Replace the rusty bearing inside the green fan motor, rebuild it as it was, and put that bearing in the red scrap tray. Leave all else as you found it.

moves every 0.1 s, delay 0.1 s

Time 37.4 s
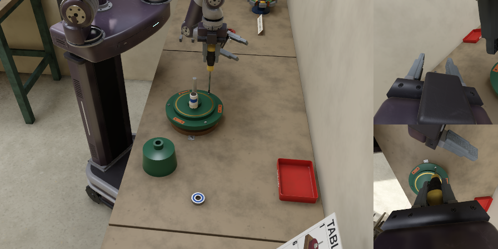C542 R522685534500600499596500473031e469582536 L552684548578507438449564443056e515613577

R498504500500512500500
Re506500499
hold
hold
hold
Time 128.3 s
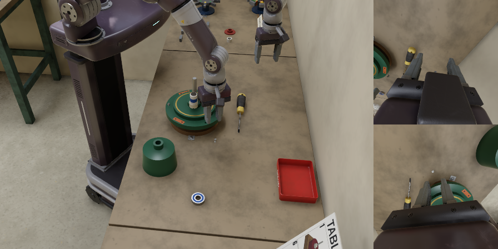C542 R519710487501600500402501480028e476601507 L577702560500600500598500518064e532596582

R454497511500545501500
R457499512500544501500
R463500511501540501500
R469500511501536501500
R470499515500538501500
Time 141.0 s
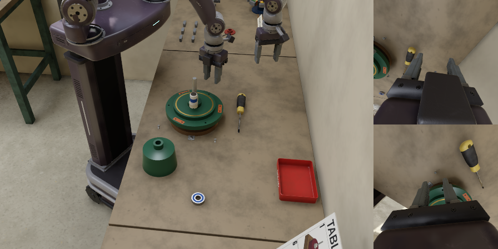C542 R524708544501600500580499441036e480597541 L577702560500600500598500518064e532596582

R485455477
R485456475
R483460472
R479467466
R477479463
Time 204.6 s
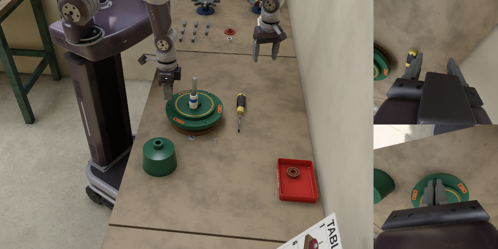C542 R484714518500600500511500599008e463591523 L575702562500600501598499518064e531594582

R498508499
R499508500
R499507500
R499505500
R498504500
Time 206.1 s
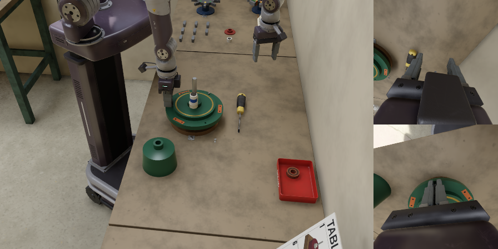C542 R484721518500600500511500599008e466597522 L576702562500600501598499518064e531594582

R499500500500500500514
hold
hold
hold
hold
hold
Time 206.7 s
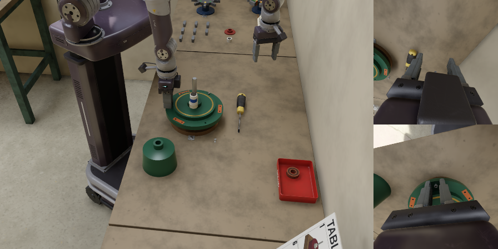C542 R484722518500600500511500599022e466597522 L576702562500600501598499518064e531594582

R499494500500500500506
R499485500
R499476497500498500500
R499471493500495500500
R500475481500485500500
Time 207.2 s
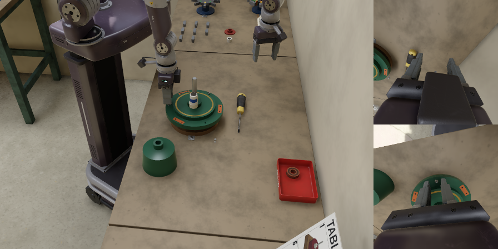C542 R484712517500600500507500600028e461589522 L576702562500600501598500518064e531594582

R501487464500470500500
R507496456500460500500
R515499458500457500500
R523500466499457500500
R527500474499457500500
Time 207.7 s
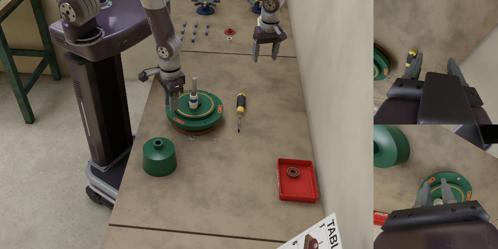C542 R491709497500600501442500581028e461590511 L576702562500600501598499518064e531594582

R528500480499459500500
R525499486499465499500
R526499490500466499500
R530500491500464500500
R536500490500460499500
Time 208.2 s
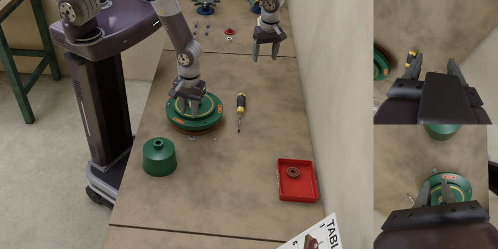C542 R506709489500600500403500523028e469597508 L575702562501600501598499518064e531594582

R541499489500457499500
R540504490500461499500
R532512493500469499500
R520521496500480499500
R508530498499491499500
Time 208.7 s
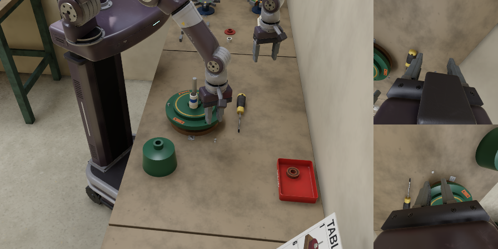C542 R525714485499600501408499461028e478610506 L576702562500600501598499518064e531594582

R501534500
R498533501
R499524500
R499511500500501499500
hold
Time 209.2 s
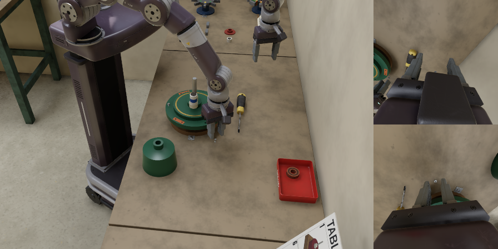C542 R526728484500600500409500459028e481621505 L576702562500600501598499518064e531594582

hold
hold
hold
R499507501500500500492
R499514501
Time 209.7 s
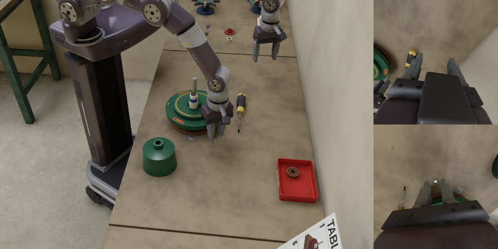C542 R526729485500600500408500460023e481622505 L575702562500600501598499518064e531594582

R499514501
R499510500
R499505500
R499501500500500499480
hold
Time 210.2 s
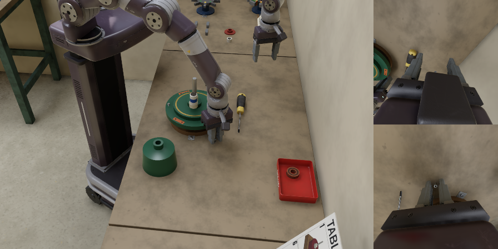C542 R526735485500600500408500460008e482626504 L576702562500600501598499518064e531594582

hold
hold
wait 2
R499484500 L490504488500503500500
R499469500 L481510475500507500500
R499459500 L476513468500509500500
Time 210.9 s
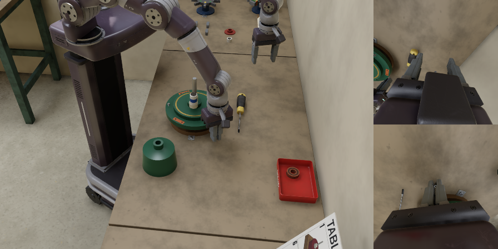C542 R526728485501600500408501460008e481621505 L572704557500600501599500513064e530595579

R497458501 L475513466500510500500
R491465508 L474514465500510500500
R484477516 L474514465500510500500
R480489519 L475514466499510500500
R480496518 L475514466499510500500
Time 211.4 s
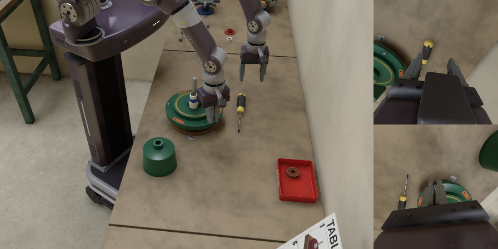C542 R520713490501600500408501460008e476605509 L559712538500600502600500494064e524601565

R488500512 L477513469499509500500
L481511473499508500500
R499500501 L489506484
hold
hold
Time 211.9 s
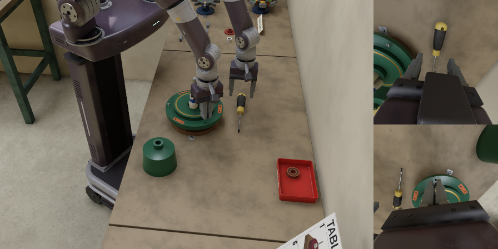C542 R517714493501600500408501460008e475603510 L551717526501600501599500484064e520606558

hold
L499499501500501500500
R499500500
R498503501 L500499500500500500500
R498507502
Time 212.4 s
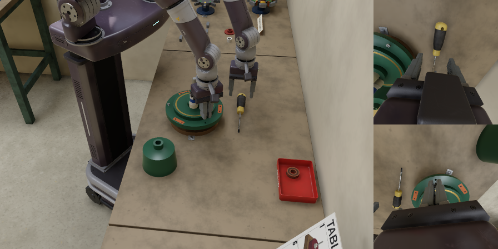C542 R517714493501600500408501460008e475603510 L551717526500600501599500483064e520606558

R498508502
R499507501 L499499501
R500505500
R500504500
R499504501
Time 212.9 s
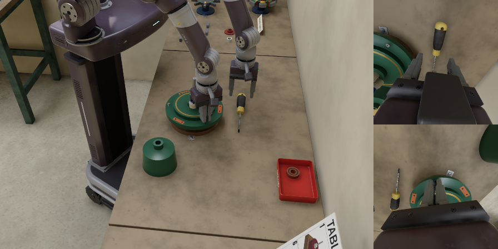C542 R517718493501600500408501460008e476606510 L551717526500600501599500483064e520606558

R499504501
R499503501
R499502500
R499502500
R499502501
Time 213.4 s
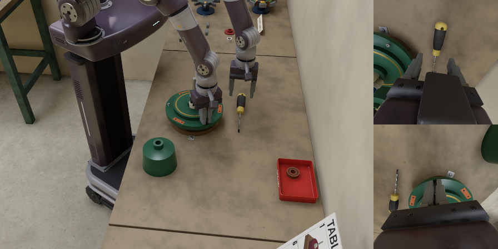C542 R517720493501600500408501460008e477608510 L551717526500600501599500483064e520606558

R499502501
R499503501
hold
hold
R499502501
R499501501
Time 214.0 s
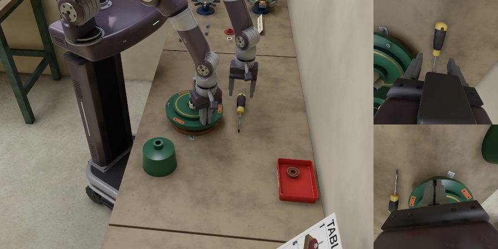C542 R517721493501600500408501460008e477608510 L551717526500600501599500483064e520606558

hold
R500501502
R499501502
R498499501
hold
R497499500
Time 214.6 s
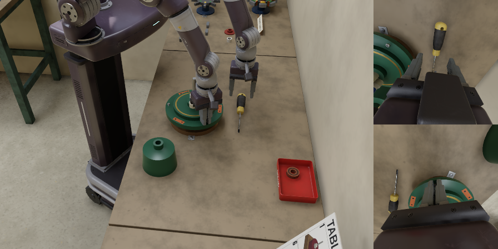C542 R517721494501600500408501460008e477608510 L551717526500600501599500483064e520606558

R498499499
hold
R499499499
R500499499
R500499500
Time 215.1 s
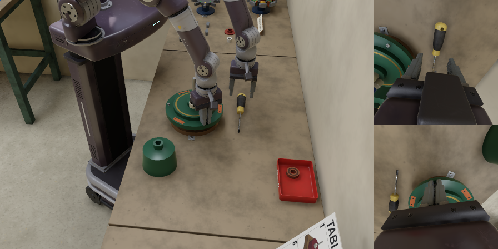C542 R517721493501600500408501460008e477608509 L551717526500600501599500483064e520606558

R500499501
R500499502
R499499502
R498500501
R498501500
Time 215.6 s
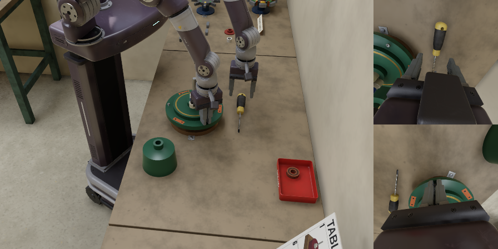C542 R517721494501600500408501460008e477608510 L551717526500600501599500483064e520606558

hold
hold
R498500500
hold
hold
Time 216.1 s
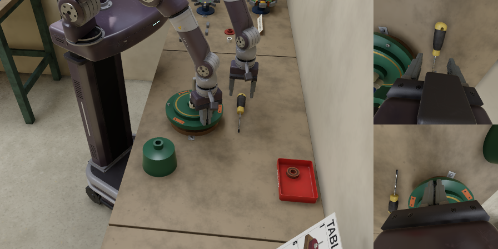C542 R517721494501600500408501460008e477609510 L551717526500600501599500483064e520606558

R498499500500500501514 L499513500500499500492
L500527500500498500500
L500532501
R500497500500500500540 L500531502
R500490500500500500540 L500528501
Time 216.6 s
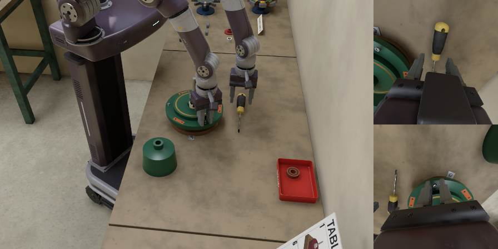C542 R517721493500600500408500460037e477609510 L552728526500600501599500485056e522617556

R499482501500500500512 L499524501
R498472501 L499514501
R499463501 L499504501499499499460
R499457500 L499499501500499500460
R499456500 L499498501500500500460
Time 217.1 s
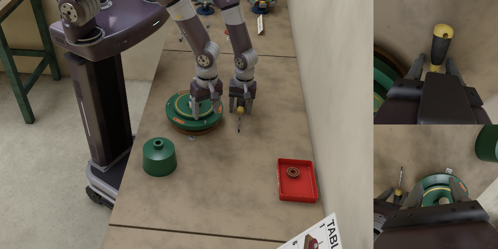C542 R517708493501600500408501460064e472597511 L552737527500600501599500486035e523623555

R500459500 L499499501500500500490
R499467501 L499499500500500500490
R499481501 L500499500500500500490
R499494501
hold
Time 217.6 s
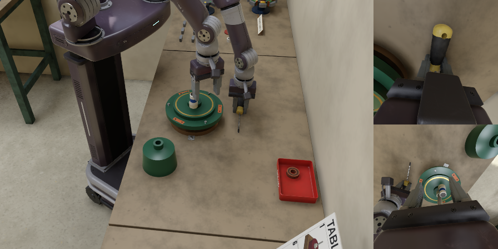C542 R516691493500600500408500460064e468589513 L552737527500600501599500486029e523623555

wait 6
L500499501
hold
hold
hold
L499486500
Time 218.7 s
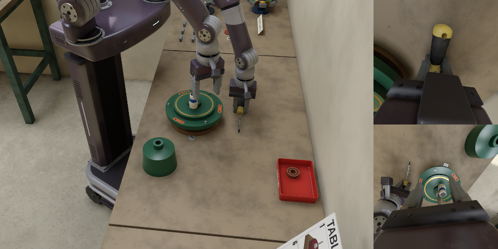C542 R517692493500600500408500460064e468589513 L552737527500600501599500486029e523623555

L500473500499501499500
L501469499498506498500
L502473499496512496500
L503477498494519493500
L504480498493523491500
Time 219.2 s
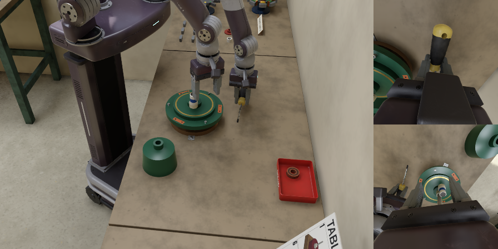C542 R517692493500600500408500460064e468589513 L553723526506600494595492469029e521610558

L504481497493524489500
L505481497493524488500
L505480497494524487500
L505480498496524486500
L504480497497523485500
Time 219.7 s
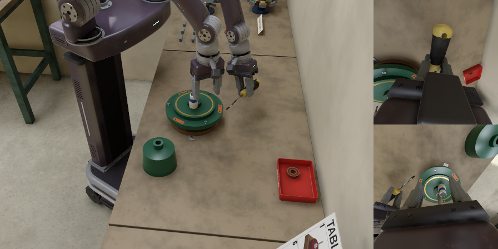C542 R517692493500600500408500460064e468589513 L556713524523595477566467433029e517599563

R500498501500503499500 L504480497497523485500
R503495505501520497500 L504481497498522483500
R506491509503537495500 L504480497499521482500
R507490511505545495500 L505479498500521482500
R508489512507546495500 L505480498500521481500
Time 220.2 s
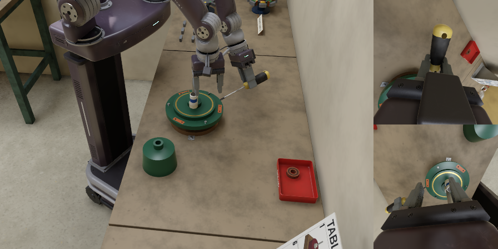C542 R519689497507600503400507506064e466586514 L559702522539584461520451415029e513593568

R508490512509545496500 L504481498501520480500
R508489512510546497500 L504480498502519480500
R508489511511546498500 L504479498502518479500
R508489512512545499500 L503481499503517478500
R507489512513544500500 L503483500504516478500
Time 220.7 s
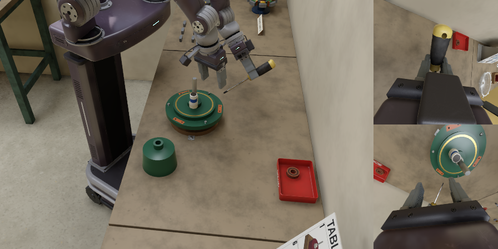C542 R524683503519598511441502580064e464583516 L562692521552568448470457415029e511590571

R508489512514545500500 L501484502504515477500
R508489512515544501500 L500486503505514477500
R507489512517543502500 L498488505506513476500
R507489512518543503500 L497491507506512475500
R508488512519543504500 L495493508506511475500
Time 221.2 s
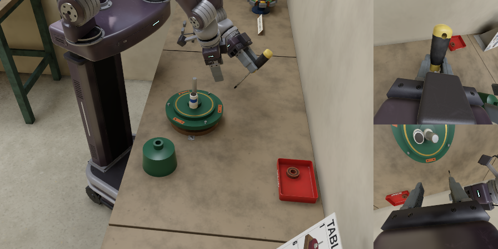C542 R528678509529594520520473594064e462580517 L562685523563547439436489424029e510592572

R508488512520541506500 L494495509507510475500
R507489512521541507500 L493497511508509475500
R508489512521541507500 L492499512508507474500
R507489513522540508500 L491500513508506474500
R507488513524539510500 L490500514508505474500
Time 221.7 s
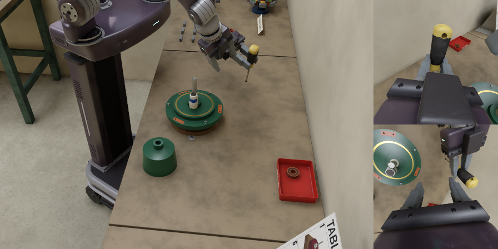C542 R533672516537588531581453536064e461578517 L558684529571525434430533437029e512602571

R507488512524539511500 L490500514508504474500
R507488512525538512500 L491500512508503476500
R507489512525536513500 L492500510507502481500
R507488512525536514500 L495500506504501489500
R507490512525533514500
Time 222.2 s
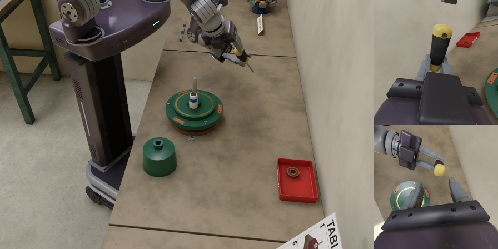C542 R537666522542580542586478455064e462577517 L554685535573507432445565447029e514613571

R508497512519524510500 L499499501
R508504511511514506500
R504504507505507503500
R501501503
hold
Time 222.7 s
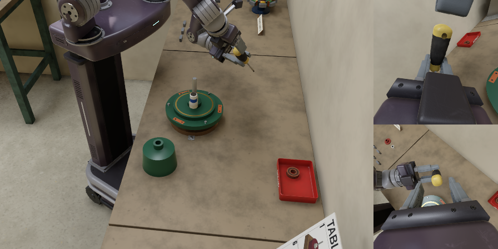C542 R541666527545576546573499431064e464578517 L554685535573507432445565447029e514613571

hold
hold
R505509504500499501490
R511520508
R513524511500499500500 L500499500499500499500
R512523513
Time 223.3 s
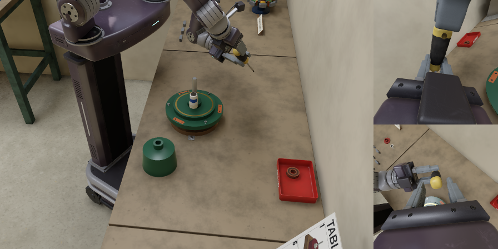C542 R544672529543577547574500433054e470584518 L554685535573507433445565447029e514613571

R511521514 L498499501500500500500
R509518512 L498499501
R505511508
R501503503500500500460
R500499500500500500460
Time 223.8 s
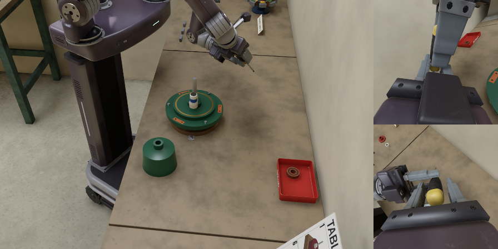C542 R549681535543577547574500433054e475590519 L554685535573507433445565447029e514613571

R499499499500500500460
R499499500500501500490
R499499500500501500490
R499499500501501500490
R499499500
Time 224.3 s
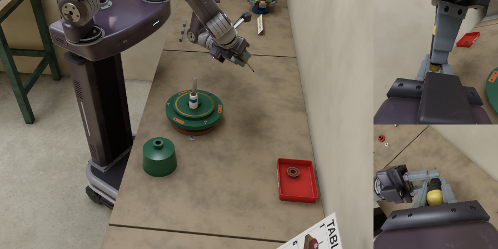C542 R549681534543577547575499433030e475590519 L554685535573507432445565448029e514613571

hold
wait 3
L499498501499499499527
hold
L499499500
hold
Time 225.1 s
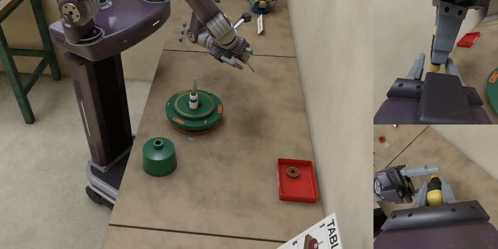C542 R549681534543577547574500433030e475590519 L554685535573507432445565447056e514613571

L494499505
L486498513
L482497521500499500500
L484496528500497500500
R496498500493490495500e500500500 L493497529500495500500e498501514
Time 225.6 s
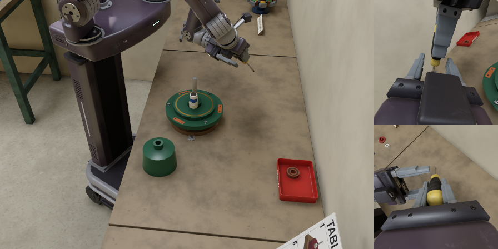C542 R549681534543577547574500433030e475590519 L548684541574507433446565446056e513613573

R493498500481472486500e499498501 L505499524500494499500e501501516
R490498501473459481500 L509499516499495499500
R489497501471454481500 L505499507
R488497500472453482500 L501499501500499500500
R488497499474452482500
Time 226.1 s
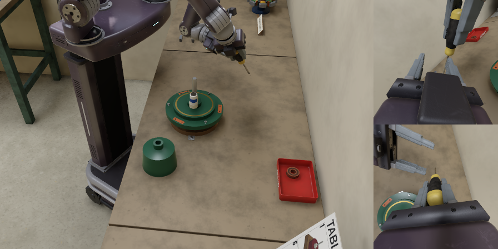C542 R545681534538583540592460496030e472586522 L550684550579506439450565442056e514614578

R488498500475450484500
R488498501475450485500
R489497500476450486500
R488497500478449488500
R488497500479448488500
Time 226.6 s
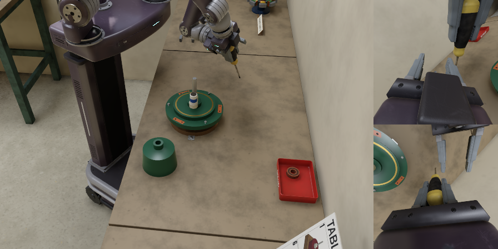C542 R540680534530590531536459584030e469584526 L550684550579506439450565442056e513613578

R488498500480448489500
R489497500481447491500
R489497500481446492500
R489497500483445493500
R488497500484445494500
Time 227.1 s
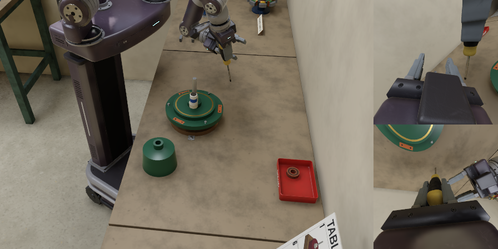C542 R534679534520596521439495579030e467582529 L550684550579506439450565442056e513613577

R488497500486446495500
R488497500487445496500
R488497500488444498500
R489497500489444499500
R489496500490443500500
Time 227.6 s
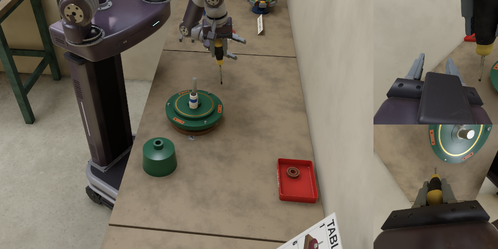C542 R528678534509599511402511485030e466581532 L550684550579506439450565442056e513613577

R489496500491443501500
R489497500493445502500
R490498500495448503500
R492503500497459503500
R495509500498477501500
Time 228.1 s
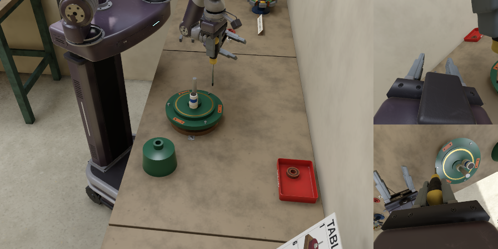C542 R523677534500600501462501407030e466581534 L550684550579506439450565442056e513613577

R497510500499491500500
hold
R498500500
R498499500
hold
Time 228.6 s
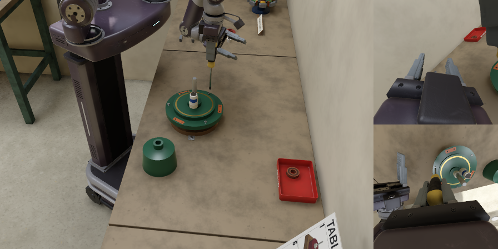C542 R522680534499600500475500403030e467582535 L550684550579506439450565442056e513613577

hold
R498504501
R497510501
R497511500
R498510500
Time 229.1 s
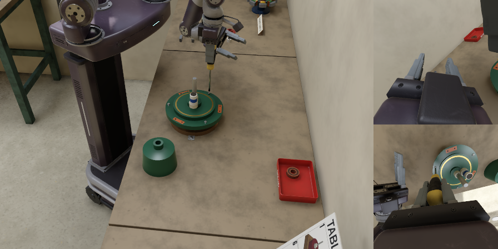C542 R521684534499600500475500403030e468584535 L550684550579506439450565442056e513613577

hold
R498503500
L499499500
hold
R499503500500504500500
R498504500500524500500
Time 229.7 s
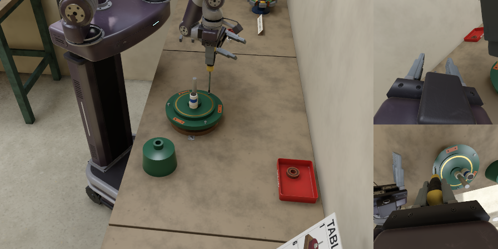C542 R522685534499600500474500403030e468584535 L550684550579506439450565442056e513613578

R498504500500546500500
R498504500500556500500
R498503500500558500500
R498503500500557500500
R498503500500557500500
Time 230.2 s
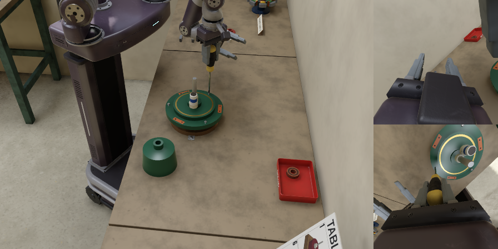C542 R521685534500600501409500459030e468584534 L550684550579506439450565442056e513613578

R499503500500558500500
R499503500499558500500
R499503500499559500500
R498503500500558500500
R498503499500558500500
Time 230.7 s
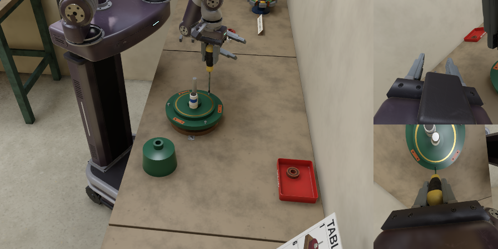C542 R521685534501600501422500562030e468583534 L550684550579506439450565442056e513613578

R499503500500557500500
R499502500499558500500
R498502500499558500500
R498502499500558500500
R498502499500558500500
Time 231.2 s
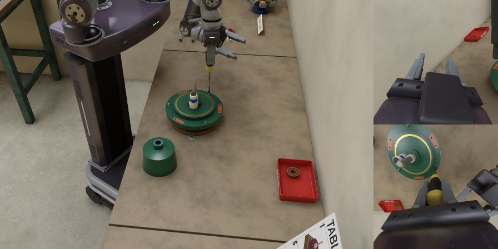C542 R521685535502600500519499598030e467583535 L550684550579506439450565442056e513613578

R499502499499558500500
R499502500499558500500
R498502500500558500500
R498502499500558500500
R498502499500559500500
